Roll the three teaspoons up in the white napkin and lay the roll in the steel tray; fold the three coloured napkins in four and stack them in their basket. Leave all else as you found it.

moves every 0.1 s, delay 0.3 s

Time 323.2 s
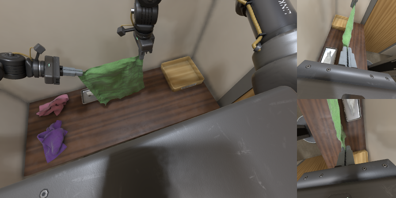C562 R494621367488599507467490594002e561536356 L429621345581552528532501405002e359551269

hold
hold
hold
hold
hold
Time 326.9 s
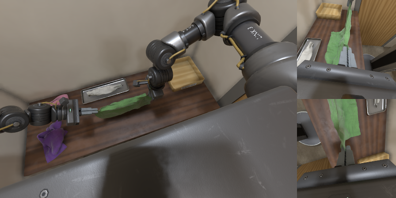C562 R506658334484598514468482593002e563566356 L440658311581552527525511404002e356577255

R506519481e497518496 L506519480499499499500
R506518481e498518497 L506519480499499499500
R505515485499500500500e499515496 L505516484
R504511489 L504511489499500500500
R503507494 L502506495
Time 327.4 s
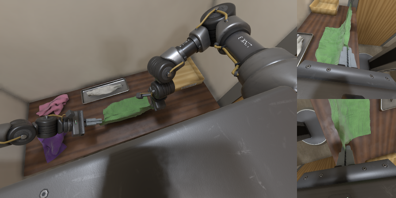C562 R509668324485598512468484593002e561576354 L443667301581552528527509404002e357584251

hold
hold
hold
hold
hold
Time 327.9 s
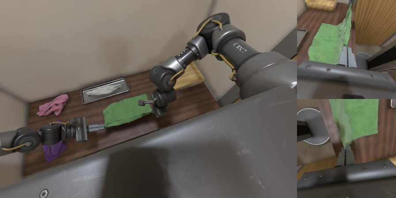C562 R511672320486598511468485594002e561579353 L445672297581552527527508404002e357586251

hold
R501500501 L501499500
hold
L501499500
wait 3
R499501504499500500500 L499502504498498500500
R498504508498500499500 L498505509495496500500
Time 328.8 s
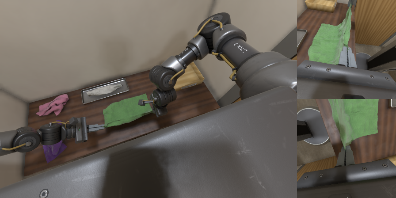C562 R511672320486598511468485594002e561579353 L445671297581552527527508404002e357586251

R496507513496500499500 L496508514492494500500
R495509516495500499500 L494510517489493500500
R494510519495500499500 L493511519488492500500
R494510519495500498500 L494510520487491500500
R494510518495500498500 L494511519487491500500
R494510517495500498500 L494511518487491500500
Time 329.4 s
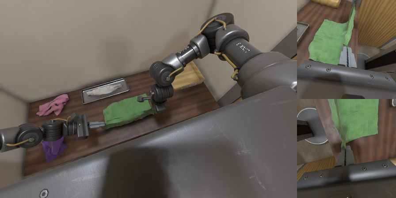C562 R509675326487599505468491594002e564579353 L443675303579555527536496407002e359588255

R495511515496500498500 L494511517487491500500
R495510515497500498500 L495510516487490499500
R495510514498500498500 L495510515488489499500
R495510514498500499500 L495510513488489499500
R496510512498500499500 L495509513488490500500
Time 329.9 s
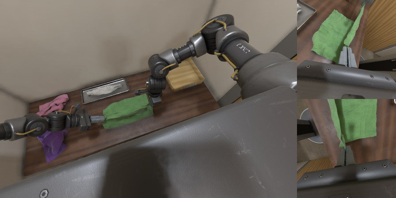C562 R506680335491600497467500594002e563580353 L440680313575561526549475417002e363590260

R496510513498500498500 L495510513488490500500
R496510512e487502499 L496510513488489500500
R496510512499500498500 L496510512488489499500
R496509512499500498500 L495509512488489499500
R496510511498500498500 L496510512488490499500
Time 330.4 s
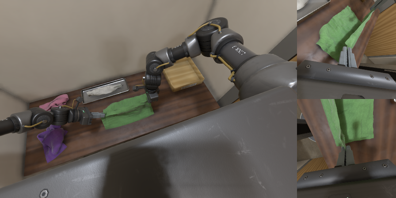C562 R504686342494600493467505594002e558582352 L437685320571566526563458435002e367593264

R497511511498501498500 L496510512488490500500
R496511512498500498500 L497510512488490500500
R496511512 L496510512488489500500
R496511512499500499500 L496511512488488499500
R497512512499500498500 L495512512489488499500
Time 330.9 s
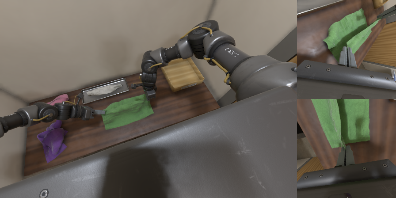C562 R502691347497599490468509594002e551585351 L435691326567570524572445458002e372595269

R496512512499500498500 L496512512489488499500
R496513512499500498500 L496512512490488499500
R496513512 L496512512490488500500
R496513512500500498500 L495512512489488500500
R496514512500500498500 L496513512489488499500
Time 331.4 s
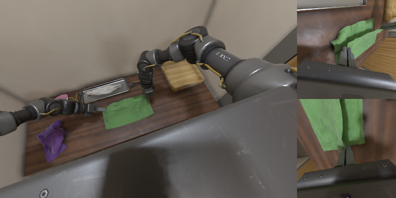C562 R500698355501599487468512594002e543589348 L433697333563574523577437489002e378600273

R496515512499500498500 L496513512490488499500
R497514512499500498500 L496513511490489499500
R497512509 L497511509491491500500
R497508507 L498508506493493500500
L499504503
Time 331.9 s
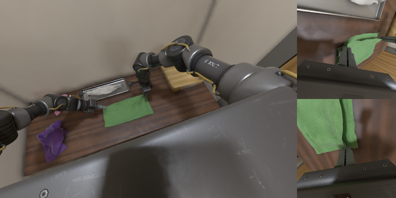C562 R498704360503599486468515594002e530595341 L431703339560577522576437514002e387604278

hold
R500500500
hold
hold
hold
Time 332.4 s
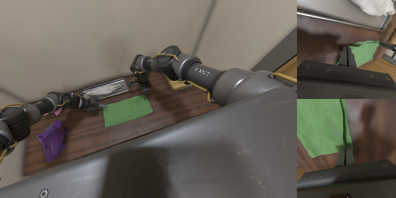C562 R497707363504599486468515594002e526598337 L430706341559579520574438525002e391605280

R501500500500500499512 L500500501500500500512
hold
hold
hold
hold
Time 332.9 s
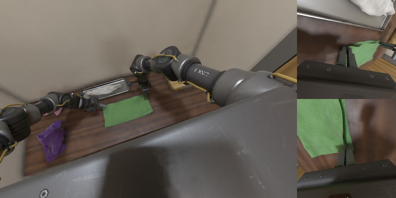C562 R497707363505599486468515594007e525598336 L430706341559578520574438525014e391605280

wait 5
R499499502500500501500 L497498498
R498499504501500501500 L494497497
R497497506502500501500 L490494496
R496495506503500501500 L488492495500499499500
R498492505503500501500 L486490495
R498488503504500501500 L488488495
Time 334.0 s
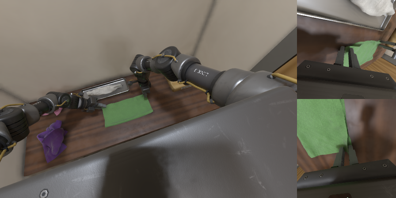C562 R496707364504599487468514594014e525598336 L429705340559579520574438525014e389604279

R499485502504500502500 L489486496
R499483502503500502500 L491486497
R499485501502500501500 L494489498
R499489500502500501500 L496492498
R500495500
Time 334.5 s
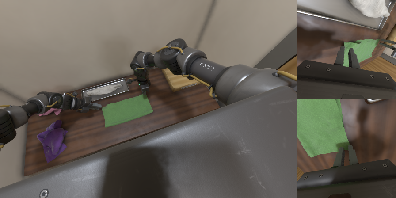C562 R495702366502600493468507594014e533592343 L422699338559578521574438526014e381600276

R500498500
hold
hold
hold
R498497497500496500530 L498496499
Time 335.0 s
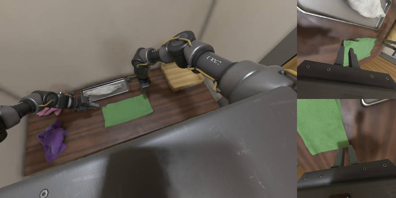C562 R495698366501600495468505595014e536589345 L421697337559578521574438526014e379598275

R495494494500491500500 L496492497500500501500
R491490491501486500500 L493488496
R488488489501482501500 L492486494499501501500
R487488487501480501500e494485504 L490484494
R488489487501480501500 L492484494499500501500e486484495
R488490487501480500500 L492485493
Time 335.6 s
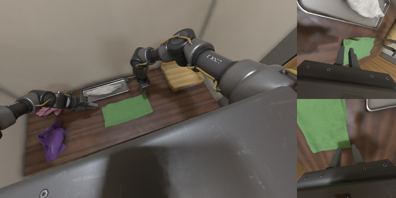C562 R492695363501600496454504589044e535586346 L419693336558579521574438526014e375595273

R487491487502480501500 L491484494500500502500
R488494486502480501500 L491486493
R488496487501480501500 L492486493500501501500
R488498487500480500500e492502496 L492488493499501501500
R488500487500481500500 L491488494
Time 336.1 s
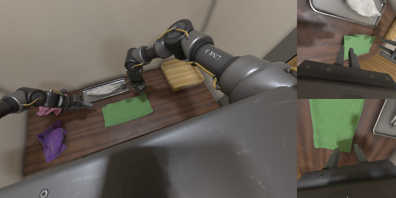C562 R485689356500600500424501565044e531580347 L414684333556580520576441526014e368588270

R488501486500481500500 L492488494499500501500
R488501486500480500500 L493488493499500501500
R488500486500480500500e490502495 L492488493500500502500
R488501486500480500500e491504494 L492489493
R489502487500480500500 L492490493499500501500
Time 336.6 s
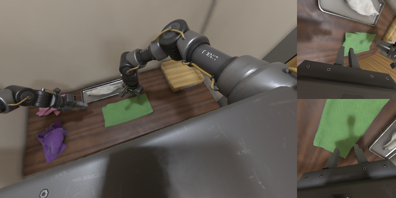C563 R480689350501600500407501537044e525580345 L410679330555582519577442527014e364583266

R488502487500480500500 L493490493499500501500
R488503487500481500500e491503493 L493490493
R488503487500480500500e490506492 L493490493499500501500
R489504487500480500500e491507492 L493491492499501501500
R489505487500481500500e491509491 L493491493
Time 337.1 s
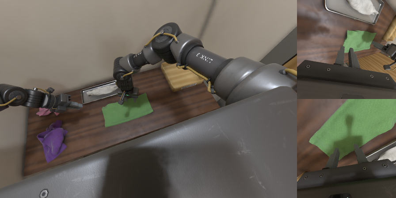C562 R473690343501600500400501502044e519581342 L406673326553583518579444527014e359578262

R491506488499484500500 L495494494500500501500
R493504492500488501500 L496495496
R496502495500494501500
R499501498500498500500
hold
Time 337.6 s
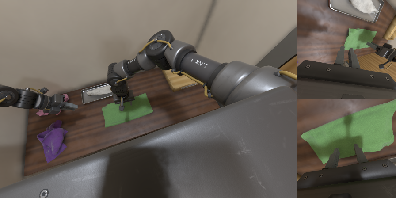C562 R468693337501600500404501471044e515585338 L403670323551584517580446527014e357575259

L500500500
hold
R500502500
R500506500
R501513500e503516494
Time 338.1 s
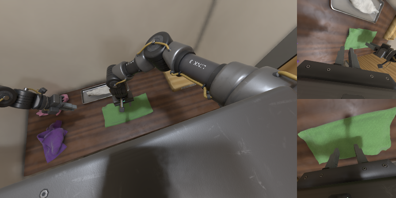C562 R467693336501600500406500467044e515585337 L402669323551584517580446527014e357575259

R501519501
R502523501500501500500
R500523501
R500520500e500519488
R500516500500500501500
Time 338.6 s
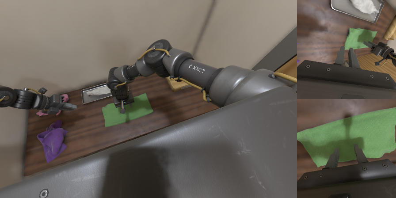C562 R468700336501600500405500468044e514592334 L402669323551584517580446527014e357575259

R501510500
hold
R500501500
hold
hold
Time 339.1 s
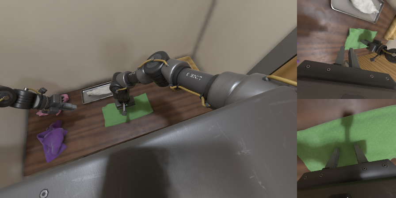C562 R468707336500600499405500468044e514598330 L402669323551584517580446527014e357575259

hold
R500501500
hold
R500502500
R500502500
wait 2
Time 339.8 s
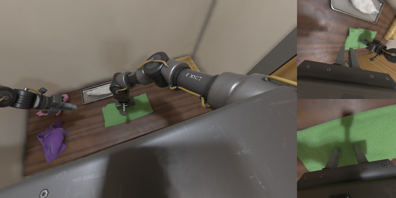C562 R468708337500600500405500468044e514598330 L402669323551584517580446527014e357575259

R501500500
hold
hold
R500500500500500500493
hold
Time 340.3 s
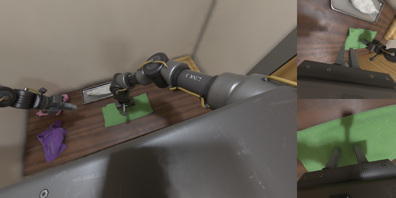C562 R468708337500600500405500468044e514599329 L402669323551584517580446527014e357575259

hold
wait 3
R500499500500500500493
hold
R500500500500500500493
hold
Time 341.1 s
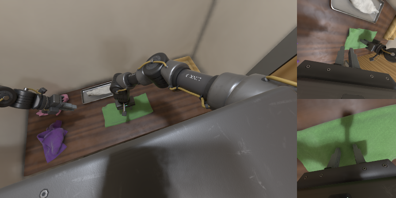C562 R468708337500600499405500468030e514599329 L402669323551584517580446527014e357575259

R500500500500500500493
hold
R500500500500500500494
hold
R501500500500500500497
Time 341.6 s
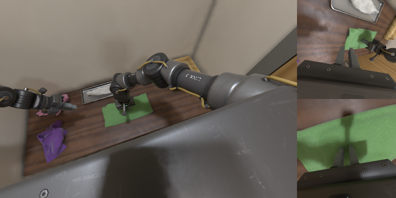C562 R468708337500600500405500468016e514599329 L402669323551584517580446527014e357575259

hold
R500500500500500500497
R500501500
R500502499
R500502500
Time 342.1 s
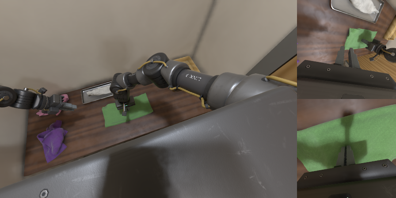C562 R468708337500600499405500468000e514599329 L402669323551584517580446527014e357575259

R500503500
hold
R501502499
hold
R500502500500500500500
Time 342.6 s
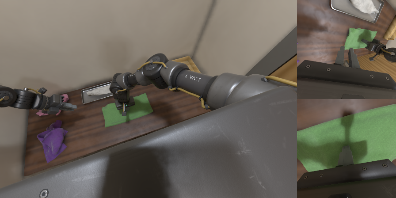C562 R468709337500600500405500468000e513599329 L402669323551584517580446527014e357575259

hold
hold
hold
hold
hold
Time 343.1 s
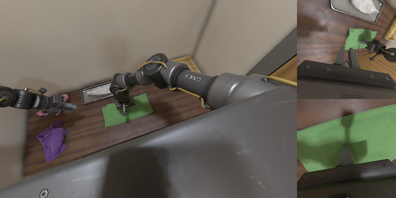C562 R468709337500600500405500468000e513599329 L402669323551584517580446527014e357575259

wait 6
R500498500
R500496500
R500492500
R501488499
R501485500
R500485499
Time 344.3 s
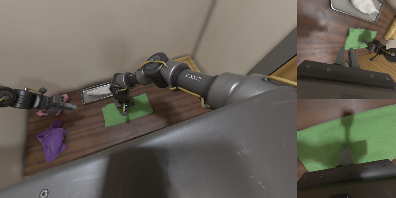C562 R468708337500600500405500468000e514598330 L402669323551584517580446527014e357575259

R500485500
R500486500
R500486499
R500486499
R500489500
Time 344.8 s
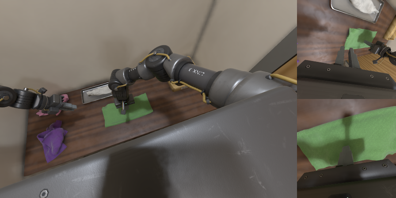C562 R468700337500600500405500468000e517593335 L402669323551584517580446527014e357575259

R501492500
hold
R500498500
hold
hold
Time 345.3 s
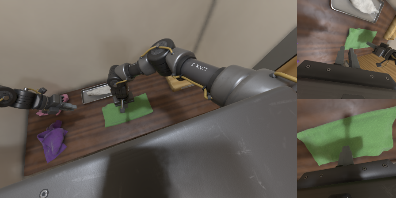C562 R468695336500600500405500468000e518590337 L402669323551584517580446527014e357575259

R500503500500499500540
R500507500
R500512500
R500515500
R501516500
R500517500
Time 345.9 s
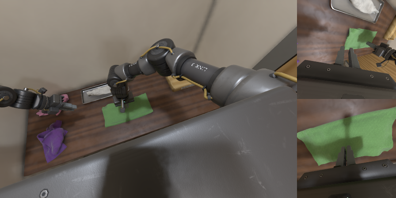C562 R468696336500600500406500467019e517591336 L402669323551584517580446527014e357575259

R500516500501500500500
R500516500
R500513500
R500509500
R500504500
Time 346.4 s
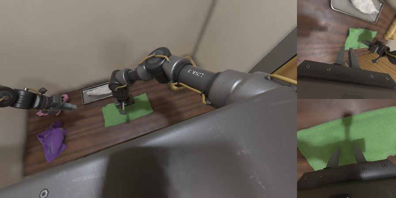C562 R468705336500600500406500467040e515597331 L402669323551584517580446527014e357575259

hold
hold
R500500500
R500501500
R500503500
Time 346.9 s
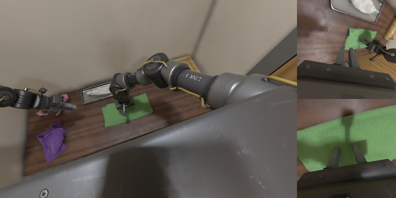C562 R468708337500600500406500467040e514599329 L402669323551584517580446527014e357575259

R500503500
R500503500
hold
hold
hold
R501503500500500500497
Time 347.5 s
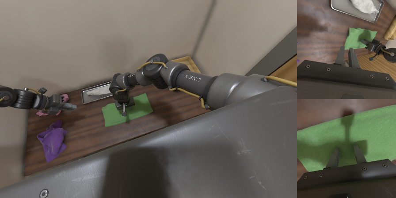C562 R467709337500600500406500467040e513599329 L402669323551584517580446527014e357575259

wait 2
R501503500500500500497
hold
R501503500500500500497
hold
R500503500500500500497
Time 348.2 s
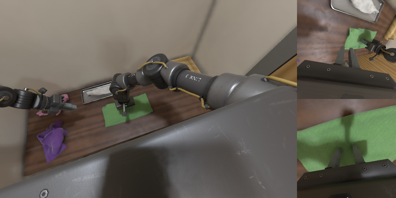C562 R468709337500600500406500467034e514599329 L402669323551584517580446527014e357575259

hold
R501502500500500500497
hold
R501503500500500500497
hold
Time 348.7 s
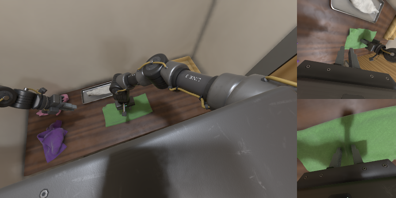C562 R467709337500600501406500467026e514599329 L402669323551584517580446527014e357575259

R501503500500500500497
hold
R501503500500500500497
hold
R501503499500500500497
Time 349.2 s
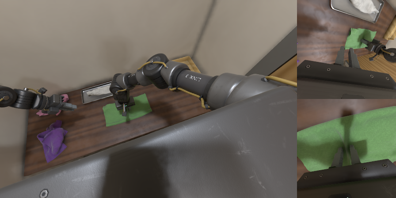C562 R467709337500600501406500467021e514599329 L402669323551584517580446527014e357575259

hold
R501503500499501500497
hold
R501503500500500500497
hold
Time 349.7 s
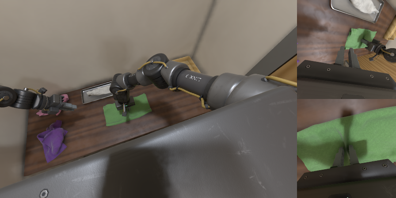C562 R468709337500600500406500467013e514599329 L402669323551584517580446527014e357575259

R500503499500500500497
hold
R501503499500500500497
hold
R501503500
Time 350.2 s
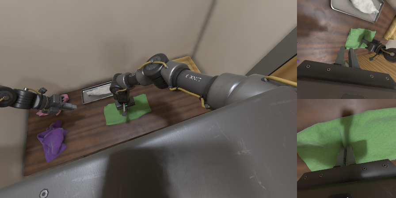C562 R467709337500600500406500467006e514599329 L402669323551584517580446527014e357575259

hold
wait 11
R501502499500500500538
hold
R501502499
R502502499
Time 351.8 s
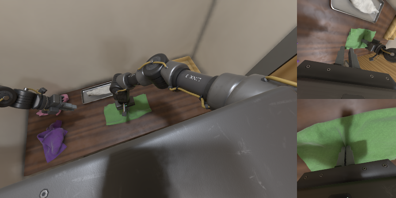C562 R467709337500600501406500467002e514599329 L402669323551584517580446527014e357575259

R503502498
hold
R502502498
hold
hold
